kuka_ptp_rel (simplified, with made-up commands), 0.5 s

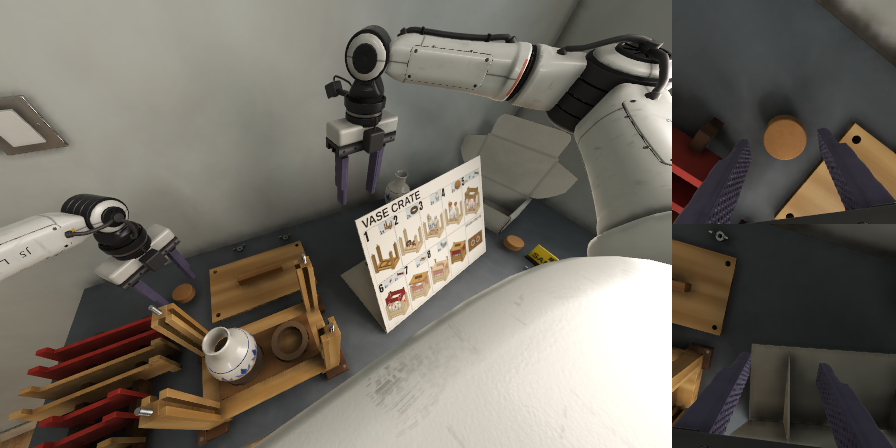R joints 106 54 -98 98 101 -93 43, 470 -285 247, -1 1 -100, 1 -100 -1, 68. L joints 84 23 -104 64 -88 73 -100, 571 171 56, 1 0 -100, 62 -78 0, 70. Torso joints 389. Base. Head -30 47. Camera 139 -40 578, 59 -34 -73, -50 -87 0

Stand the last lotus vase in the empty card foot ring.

R: PTP_REL {A1 -3.63, A2 3.48, A3 0.70, A4 -17.89, A5 -3.99, A6 -0.54, A7 -19.08}
L: PTP_REL {A1 -0.05, A2 -0.04, A3 -0.02, A4 -0.07, A5 -0.01, A6 -0.04, A7 -0.03}
